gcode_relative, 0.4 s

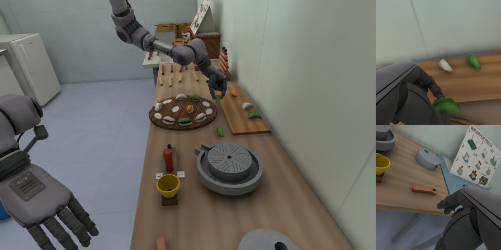R 342 -292 108, 0 0 -100, 100 0 0, 96, tips 15 -12 123, 26 105 124, 5 106 125, -16 106 122, -40 102 103. L 372 422 75, 16 -38 -91, -65 -74 20, 7, tips 15 -30 124, 22 -61 125, 5 -43 68, -12 -41 61, -27 -38 55. Base. Camera 677 -385 483, -42 73 -54, 88 47 -4

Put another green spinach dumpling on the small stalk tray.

T2 G91 G1 X-18.5 Y-31.2 Z-12.8 A-0.3 B0.2 C-17.5 S0.0
